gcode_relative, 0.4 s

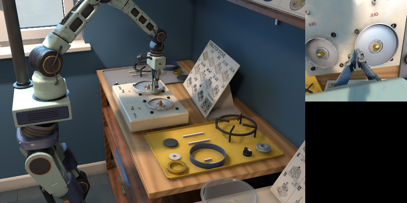R 532 163 928, -6 2 -100, -13 99 3, 3. Base. Camera 47 -1409 1667, 26 86 -44, 96 -29 -1

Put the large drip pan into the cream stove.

G91 G1 X-0.1 Y0.1 Z-6.1 A0.0 B0.0 C0.0 S0.0
